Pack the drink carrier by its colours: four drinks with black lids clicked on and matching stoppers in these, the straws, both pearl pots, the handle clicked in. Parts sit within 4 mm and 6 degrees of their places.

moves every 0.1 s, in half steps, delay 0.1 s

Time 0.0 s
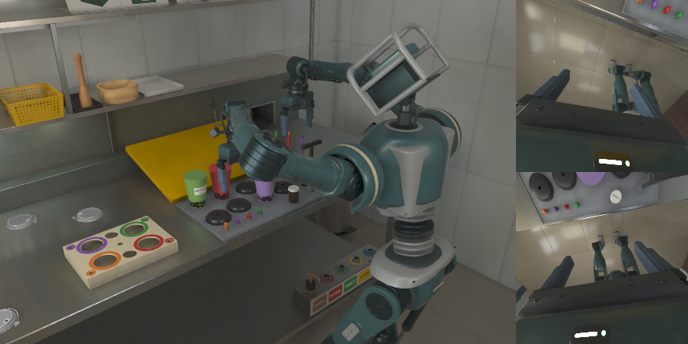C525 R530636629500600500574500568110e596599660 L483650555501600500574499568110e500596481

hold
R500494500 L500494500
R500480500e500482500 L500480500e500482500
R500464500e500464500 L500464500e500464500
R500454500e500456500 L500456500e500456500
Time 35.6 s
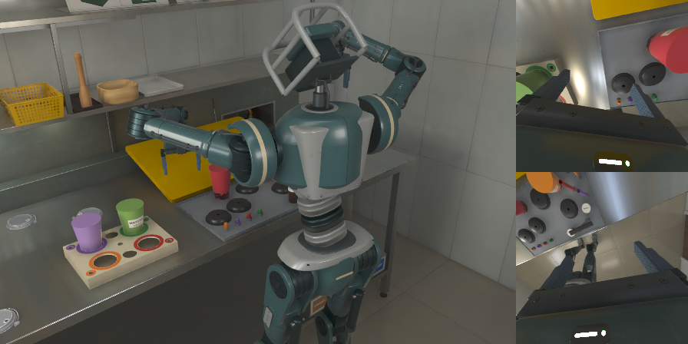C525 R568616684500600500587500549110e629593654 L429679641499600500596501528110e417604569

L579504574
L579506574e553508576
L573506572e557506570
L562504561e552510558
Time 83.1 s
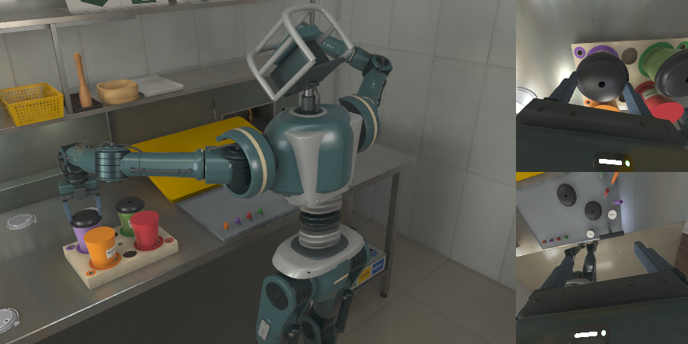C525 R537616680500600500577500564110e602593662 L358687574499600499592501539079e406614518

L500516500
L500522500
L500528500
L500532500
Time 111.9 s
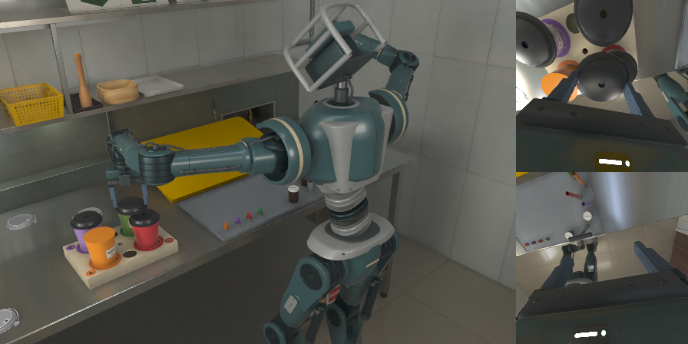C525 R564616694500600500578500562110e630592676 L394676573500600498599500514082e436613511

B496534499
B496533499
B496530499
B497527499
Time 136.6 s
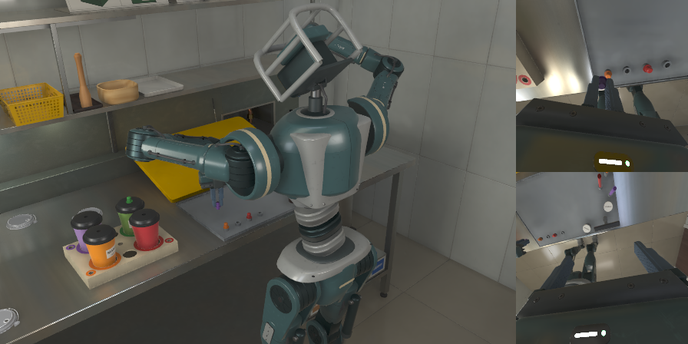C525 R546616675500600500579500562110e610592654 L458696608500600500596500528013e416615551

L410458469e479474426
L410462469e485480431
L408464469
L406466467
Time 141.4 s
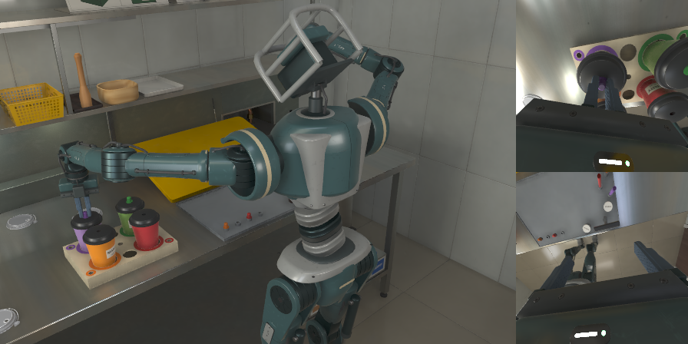C525 R545616675500600500579500562110e610593654 L358685574499600499596501527013e409615521

L500486500
hold
L500494502
hold
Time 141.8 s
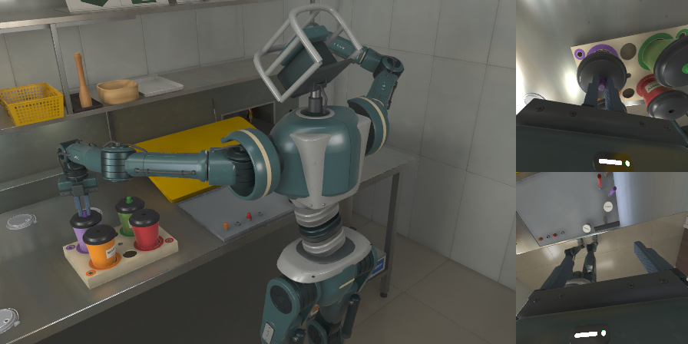C525 R545616675500600500579500562110e610592654 L358684574500600499596501527013e409615520

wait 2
L502502500
L502508500
L500510500
L500508500502500500513
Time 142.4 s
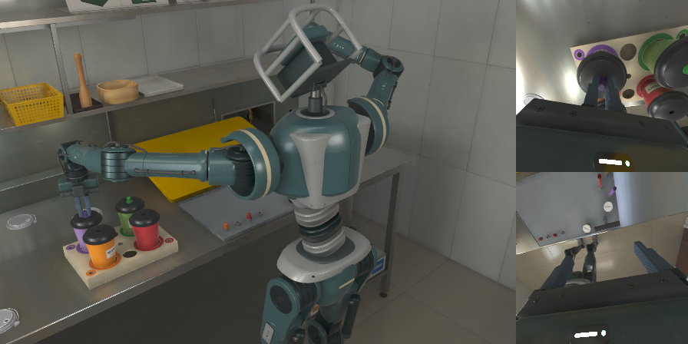C525 R545616675500600500579500562110e610592654 L358685574500600499596501527013e409615521

hold
hold
L500508498498500500500
L500502500
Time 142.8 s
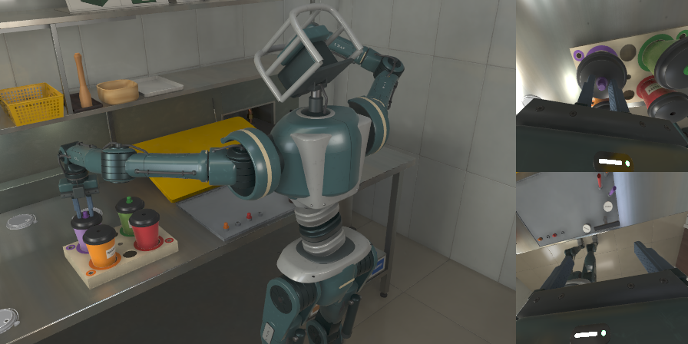C525 R546616675500600500579500562110e610592654 L358686574499600500596501527026e409616520

L500494498
L500484500
L502470500
L506464502
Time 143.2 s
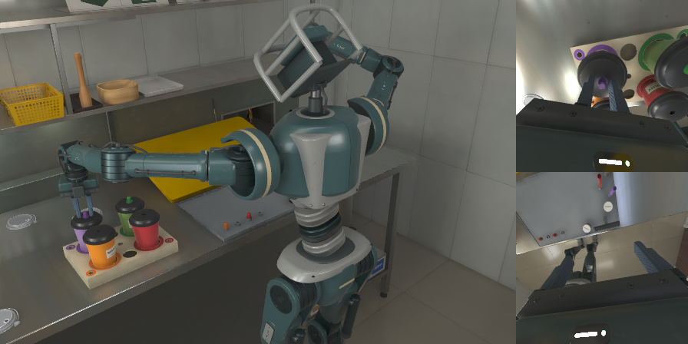C525 R546616675500600500579500562110e610592654 L358684574499600499596501527026e409615520

L520468505
L535476513500502500510
L559484520
L578490530500502500500e501484480
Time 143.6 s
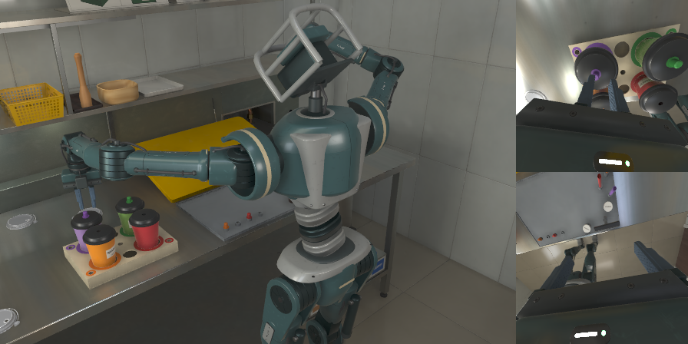C525 R546616675500600500579500562110e610592654 L362677576499600499596501527027e409612517

L592498535e501488486
L598504535500502498500e500492494
L600508535500504498500
L600512537
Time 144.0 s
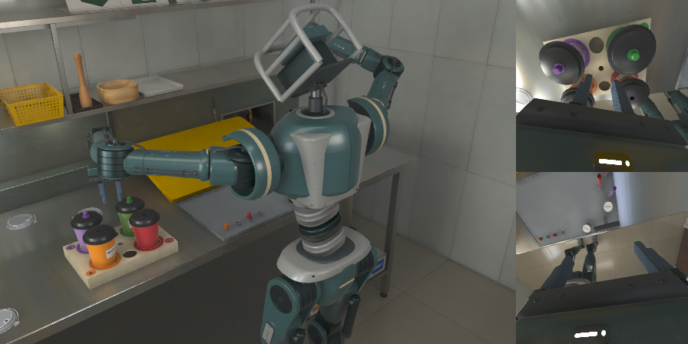C525 R546616675500600500579500562110e610592654 L382676583499600499597501525036e410610513

L600514537500502498500
L598516537500504498500
L598518537e500496532
L600518537500502500500e501494540
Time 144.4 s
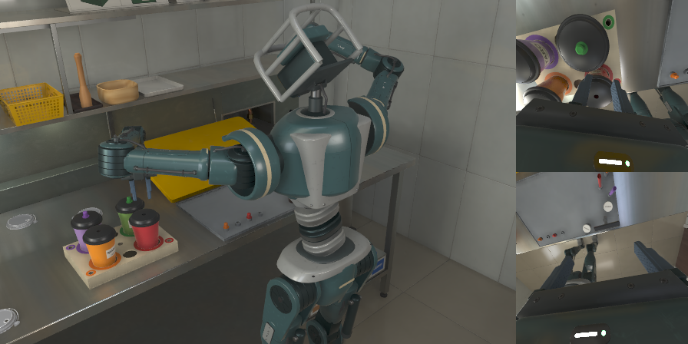C525 R546616675500600500579500562110e610592654 L404679591499600500597501523036e410610517

L598518537500502500500e502498548
L598520537500504500500e504498552
L594520535e508502561
L596522535500502498500e511502565
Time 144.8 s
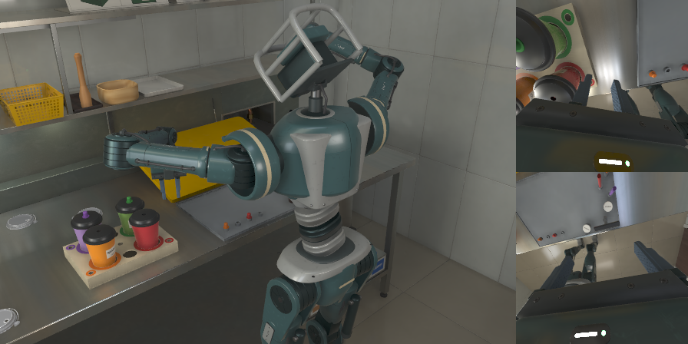C525 R546616675500600500579500562110e610592654 L426684599499600500598501521036e410609528

L596524535500502498500
L596524537500504500500
L594524537
L596526535500502498500
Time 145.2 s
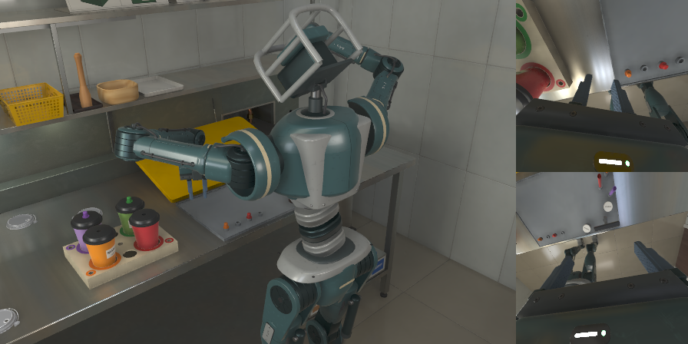C525 R546616675500600500579500562110e610592654 L447689607499600500598501519036e414610544

L596528537500502498500e536514577
L594530537500504500500
L592532535
L586532532502502500500
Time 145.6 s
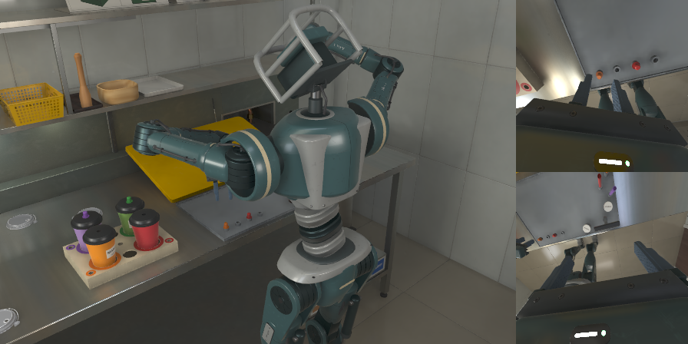C525 R546616675500600500579500562110e610593654 L469695615500600499599501517036e422614561

L570530527
L555526522500502498500
L537518515
L522512508e519504517
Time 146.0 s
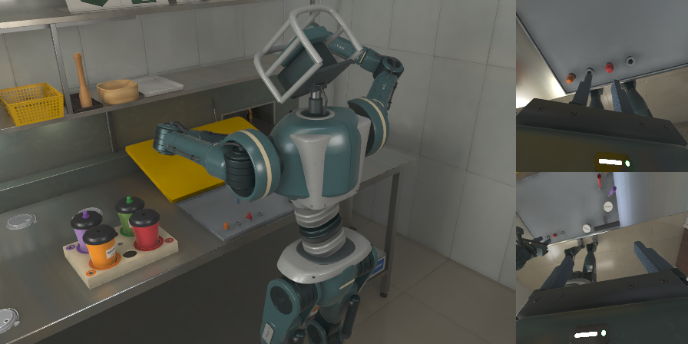C525 R546616675500600500579500562110e610593654 L485702621500600500599500515036e432620574

L508506503
hold
hold
L500500500
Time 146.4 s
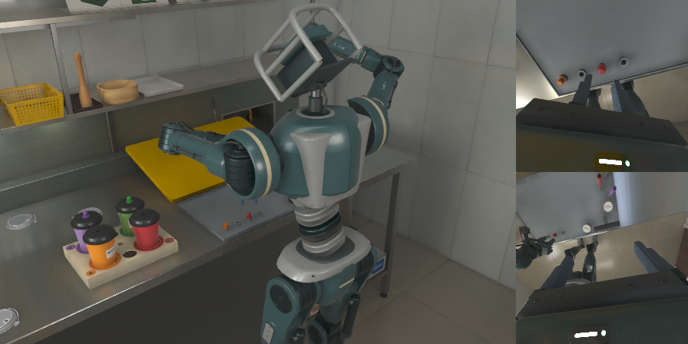C525 R546616675500600500579500562110e610592654 L488703622500600500599500515036e434621576

hold
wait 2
L500508500
L498518502
L498532502
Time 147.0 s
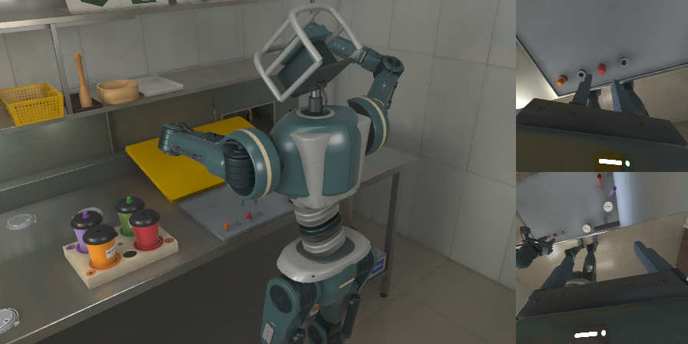C525 R546616675500600500579500562110e610592654 L488705622500600500599500515036e434621576

L498546502502502500500
L500546502
L500540502500500502494
L500528502
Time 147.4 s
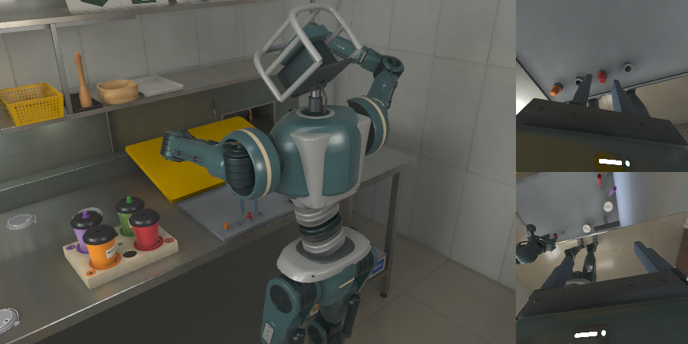C525 R546616675500600500579500562110e610592654 L488714623500600500599500514036e436627576

L500518500500500500494
L500508500
L500502500500500500494
hold
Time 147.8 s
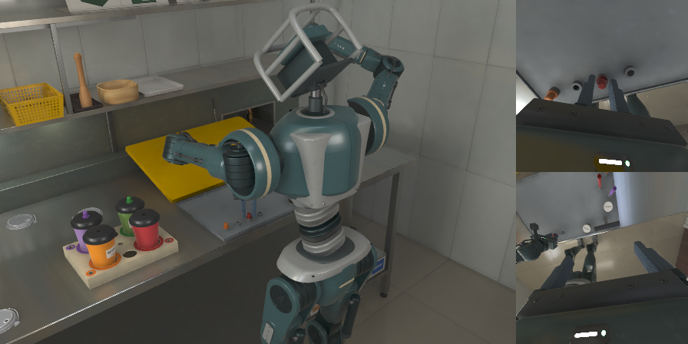C525 R546616675500600500579500562110e610592654 L488717623500600500599500514022e437630577

L500500500500500500494
hold
L500500500500500500495
hold
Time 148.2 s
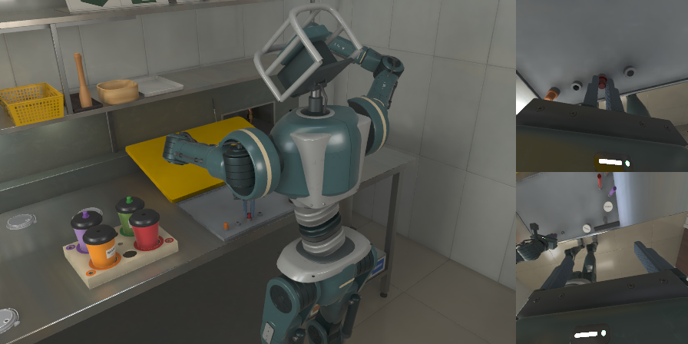C525 R546616675500600500579500562110e610592654 L488717623500600500599500514013e437630577

hold
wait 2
L500490500
L500480500
L496468498e490478495
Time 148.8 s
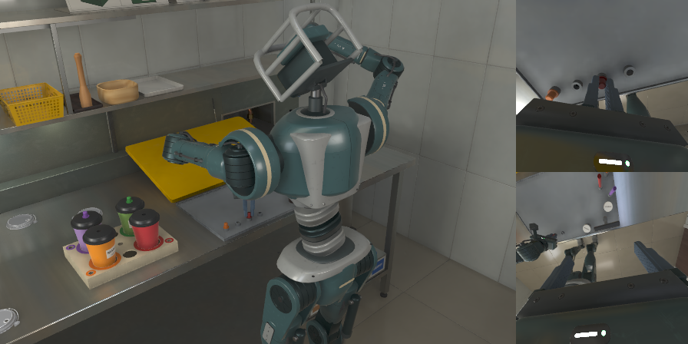C525 R546616675500600500579500562110e610592654 L488716623500600500599500514013e437629577

L488460493e486468493
L471452484
L454448473
L437446463
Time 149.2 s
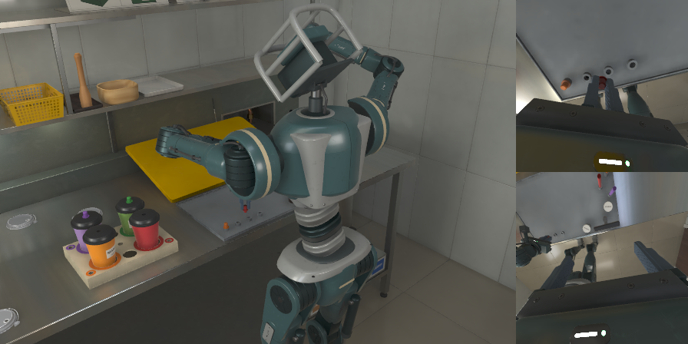C525 R546616675500600500579500562110e610592654 L483706620500600500599500514013e433623574

L423446456
L417450454e447460424
L415454452e450462414
L415458450e458470413
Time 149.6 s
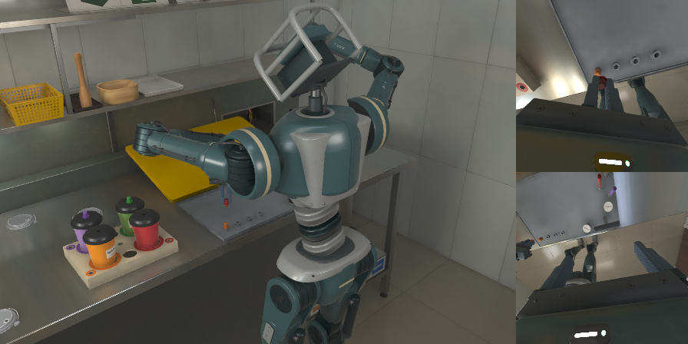C525 R546616675500600500579500562110e610592654 L466694611500600500599500514013e421614559

L413460450e463478407
L413462452e472480412
L411464451e477484406
L411466449e484492411
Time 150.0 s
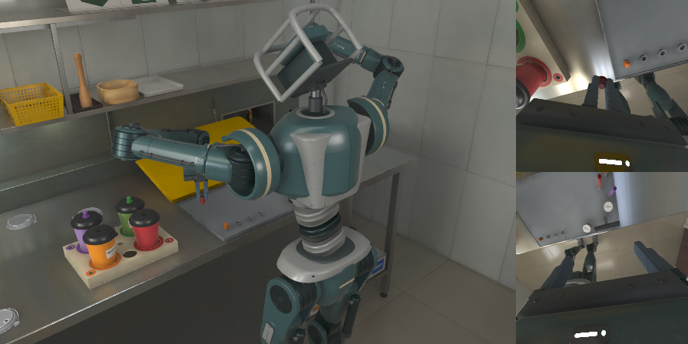C525 R546616675500600500579500562110e610592654 L446686600500600500599500514013e412609539

L411468449e490494413
L409470451e496496417
L409472451e500500420
L413476450498500500500e503504430
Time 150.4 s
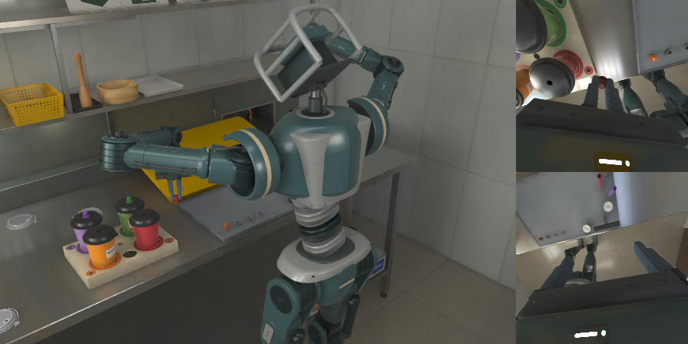C525 R546616675500600500579500562110e610592654 L426679589499600500599501514013e410607519

L413478452e506502440
L427486461
L440492468
L460498477
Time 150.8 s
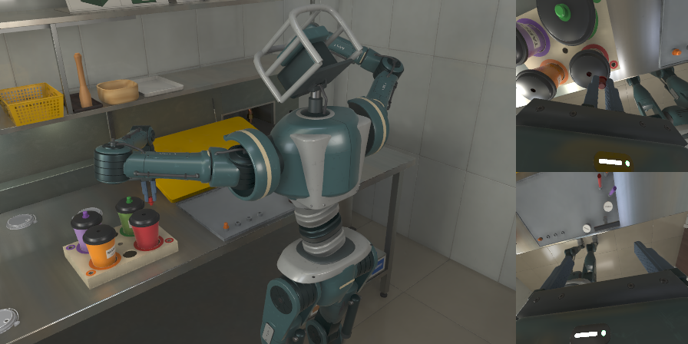C525 R546616675500600500579500562110e610593654 L409675579500600499599500514013e411608505

L477502486
L488502495
hold
hold
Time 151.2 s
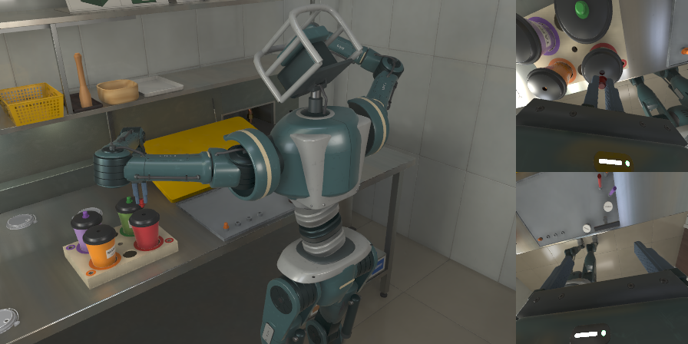C525 R546616675500600500579500562110e610593654 L404675576499600499599501514013e412609502

hold
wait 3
L500508500
L500516500
L500524500502500500500
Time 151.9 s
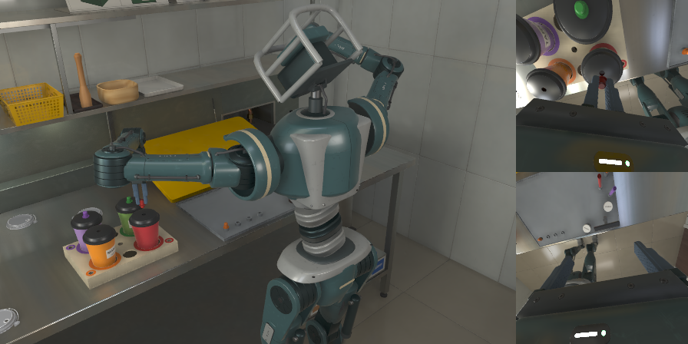C525 R546616675500600500579500562110e610593654 L404676576499600499599501514013e412609502

L502528500
L502526500
L500520500
L498518500
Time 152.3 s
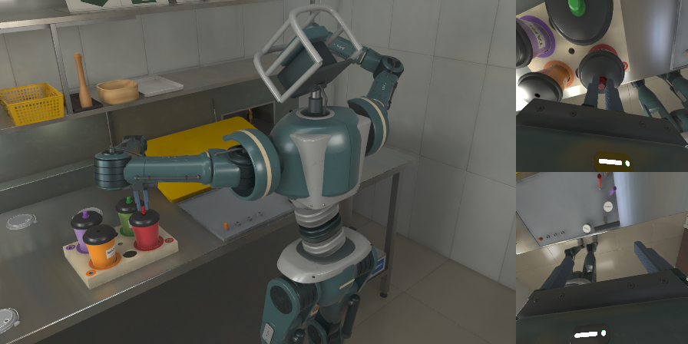C525 R546616675500600500579500562110e610593654 L404682576499600500599501514013e411611502

L500518500
L500518500
L500522500
L500526500
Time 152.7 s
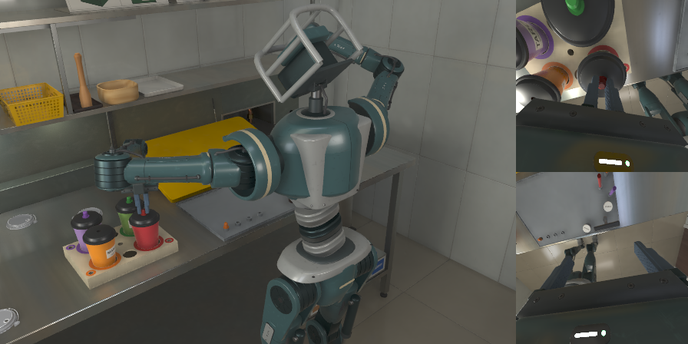C525 R546616675500600500579500562110e610593654 L404684576499600500599501514013e411612503

L500530498
L500534498
L500536498
L500538498
